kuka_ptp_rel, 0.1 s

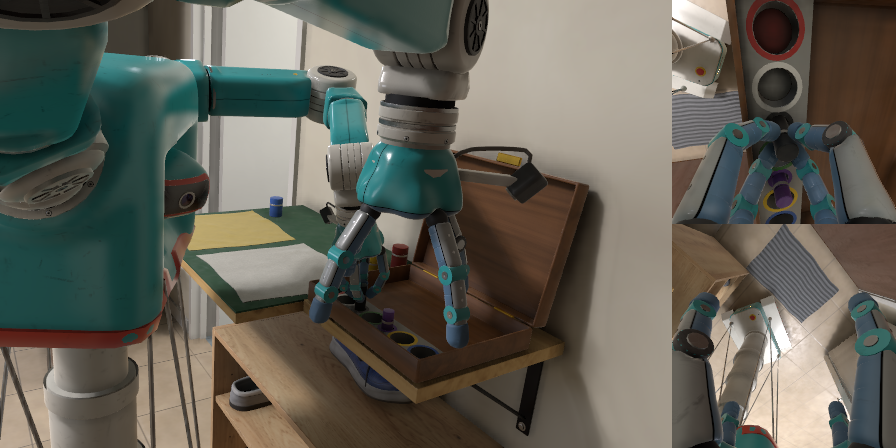R joints 122 91 -107 126 -65 82 26, 342 -332 240, -1 -1 -100, -90 -43 1, 126, tips 0 -73 123, 72 0 123, 0 72 123, -72 0 123. L joints 89 34 -89 111 -102 82 167, 398 86 61, 18 13 -98, 32 93 18, 13, tips 0 14 122, 14 0 123, 0 -13 123, -13 0 123. Torso joints 482. Base. Camera 226 -760 427, 14 95 -29, 99 -12 8

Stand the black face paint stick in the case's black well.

L: PTP_REL {A1 -0.22, A2 -0.16, A3 -0.18, A4 -0.15, A5 -0.29, A6 -0.14, A7 0.04}
L: GRIP(0.0)
L: SET_thumb({thumb_x 0.0, thumb_y -1.2, thumb_z -0.1})
L: SET_index({index_x -1.1, index_y 0.0, index_z -0.1})
